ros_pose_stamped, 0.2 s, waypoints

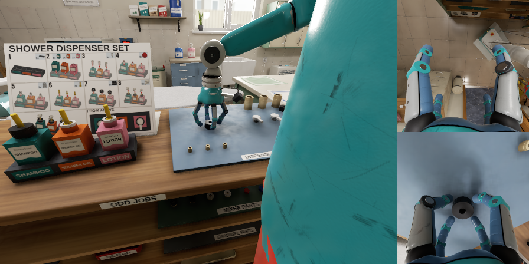R 346 -509 28, 0 0 -100, 73 68 0, 51, tips 0 -33 123, 32 0 123, 0 32 123, -32 0 123. L 436 285 323, 0 0 -100, 0 -100 0, 126, tips 0 73 123, 73 0 123, 0 -73 123, -73 0 123. Base. Head -58 31. Camera 124 -77 280, 45 -73 -52, -85 -53 0
right_pose: {position: {x: 0.3464, y: -0.5090, z: 0.0283}, orientation: {x: 0.397, y: 0.918, z: -0.001, w: 0.002}}
right_gripper: {position: 0.0515}
right_thumb: {thumb_x: 0.0000, thumb_y: -0.0325, thumb_z: 0.1231}
right_index: {index_x: 0.0323, index_y: 0.0000, index_z: 0.1228}
right_middle: {middle_x: 0.0000, middle_y: 0.0323, middle_z: 0.1230}
right_ring: {ring_x: -0.0323, ring_y: 0.0000, ring_z: 0.1230}
left_pose: {position: {x: 0.4360, y: 0.2850, z: 0.3229}, orientation: {x: -1.000, y: 0.000, z: 0.001, w: 0.000}}
left_gripper: {position: 0.1261}
left_thumb: {thumb_x: 0.0000, thumb_y: 0.0727, thumb_z: 0.1231}
left_index: {index_x: 0.0728, index_y: 0.0000, index_z: 0.1231}
left_middle: {middle_x: 0.0000, middle_y: -0.0728, middle_z: 0.1231}
left_ring: {ring_x: -0.0728, ring_y: 0.0000, ring_z: 0.1231}
base: {forward: 0.0000, left: 0.0000, turn_left: 0.000}
head: {pan: -1.013, tilt: 0.541}

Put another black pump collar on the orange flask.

right_pose: {position: {x: 0.3457, y: -0.5087, z: 0.0250}, orientation: {x: 0.397, y: 0.918, z: -0.002, w: 0.002}}
right_gripper: {position: 0.0448}
right_thumb: {thumb_x: 0.0000, thumb_y: -0.0275, thumb_z: 0.1231}
right_index: {index_x: 0.0283, index_y: 0.0000, index_z: 0.1228}
right_middle: {middle_x: 0.0000, middle_y: 0.0273, middle_z: 0.1230}
right_ring: {ring_x: -0.0273, ring_y: 0.0000, ring_z: 0.1230}
left_pose: {position: {x: 0.4354, y: 0.2852, z: 0.3230}, orientation: {x: -1.000, y: 0.000, z: 0.001, w: 0.000}}
base: {forward: 0.0002, left: -0.0002, turn_left: 0.000}
head: {pan: -1.007, tilt: 0.541}
